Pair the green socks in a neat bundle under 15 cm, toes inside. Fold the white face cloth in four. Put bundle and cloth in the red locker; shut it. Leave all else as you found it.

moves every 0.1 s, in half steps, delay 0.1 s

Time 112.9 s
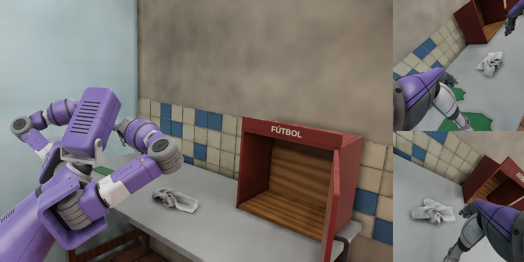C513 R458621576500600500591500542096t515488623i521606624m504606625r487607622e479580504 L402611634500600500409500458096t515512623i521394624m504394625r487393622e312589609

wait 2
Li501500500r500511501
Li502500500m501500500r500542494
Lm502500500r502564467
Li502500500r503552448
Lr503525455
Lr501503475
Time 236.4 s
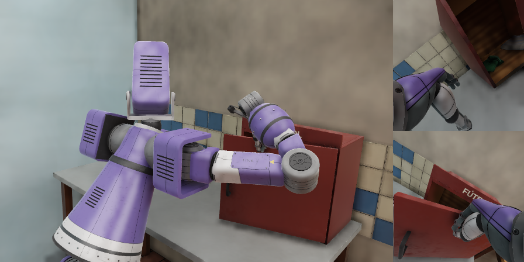C513 R561583548502599517568486572000t515542624i524551625m505550625r490541560e572572458 L518636605519597518429526435083t515502624i524404626m506404625r490459566e427595622

R493500565513498487500
R494500564515500486500e509500553
R495502561515500486500
R495502561513500487500
R497502553512500488500t500504499i499497499m500498499
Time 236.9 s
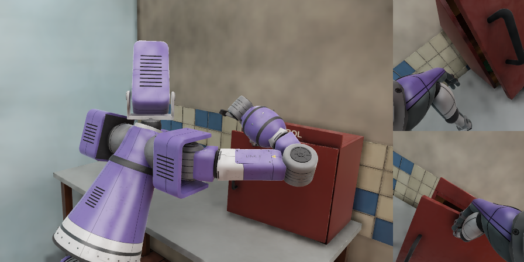C513 R560583565514595529565469570000t515542624i524551625m506550625r490541560e575573473 L517636605519597518429526435083t515502624i524404626m506404625r490459566e427595622

R499500540508500490500
R499502522506500494500
R500500507
R500500500
Rm500499499
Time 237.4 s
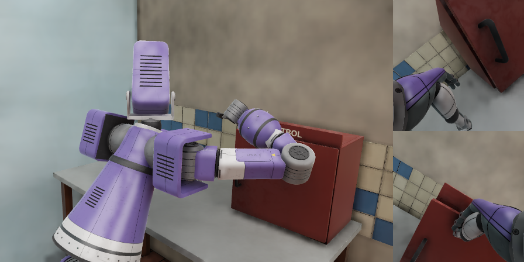C513 R560583572519592534563462568000t515542624i524550625m506550625r490541560e576575481 L517636605519597518429526435083t515502624i524404626m506404625r490459566e426595622

R501500502
R502500503
R504500507
R505500511
R503500512
R503500512
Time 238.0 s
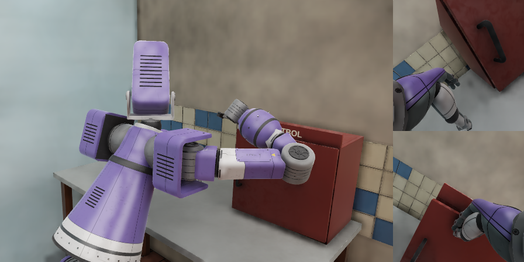C513 R560583574519592534563462568000t515542624i524550625m506550625r490541560e576575481 L517636605519597518429526435083t515502624i524404626m506404625r490459566e426595622

R505500511
R506500510
R503500510
R503500510
R505500511
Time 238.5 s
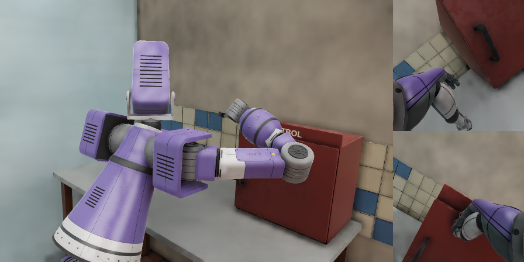C513 R561583576519592534563462568000t515542624i524550625m506550625r490541560e576575484 L517636605519597518429526435083t515502624i524404626m506404625r490459566e426595622

R505500511
R506502513t501503499
R507502515m500501500
R501502502m500503501
Rt500505498
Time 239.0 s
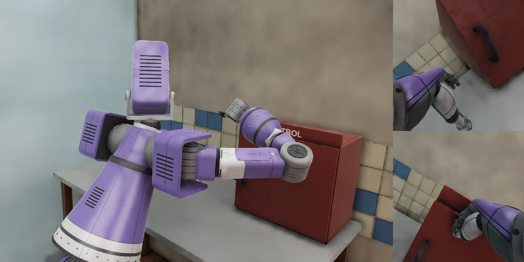C513 R562583578519592534563462568000t516540625i523550625m506545623r490541560e576575485 L517635605519597518429526435083t515502624i524404626m506404625r490459566e426595621

Rm500503501
hold
hold
hold
R491508489492500507500t501503499i500499500m500503501
R477516474487500513500t500497500i500504501m500509502r500499502
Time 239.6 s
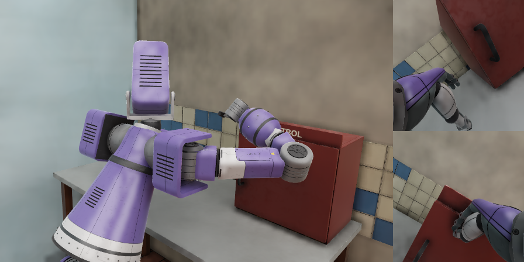C513 R562583578519592534563462568000t516541624i523550625m506547624r490541560e576575485 L517636605519597518429526435083t515502624i524404626m506404625r490459566e426595622

R463520459482498516500t500487500i501512501m500513501r500499504
R454522448478498518500t500482500i501519501m500517501r500499505
R451524446477500521500i499511499m500516500
R452524447476500522500i499510499m500510500
R459522455478500518500
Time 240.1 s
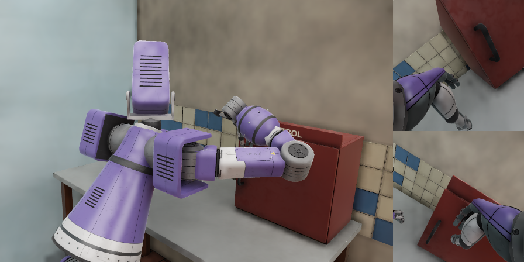C513 R550589565503598518567485573027t516525624i524566626m506568626r490540565e576574483 L517636605519597518429526435083t515502624i524404626m506404625r490459566e426595622

R469516465484500512500
R480510479491500508500t499500501m501500500
hold
hold
hold
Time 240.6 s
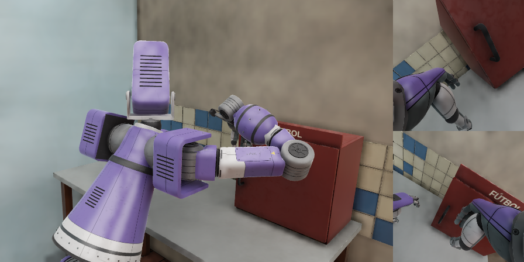C513 R544592559495600508567497574032t515523625i523570625m507571626r490540566e576573483 L517636605519597518429526435083t515502624i524404626m506404625r490459566e426595622

hold
hold
hold
hold
hold
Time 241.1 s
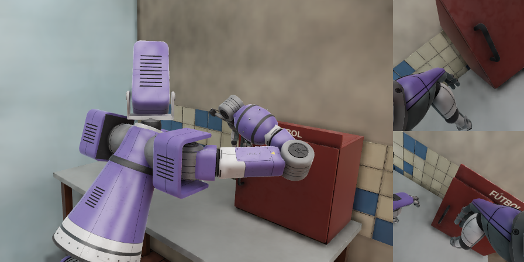C513 R544592559495600508567497574032t515523625i523570625m507571626r490540566e576573483 L517636605519597518429526435083t515502624i524404626m506404625r490459566e426595622

hold
hold
hold
hold
hold
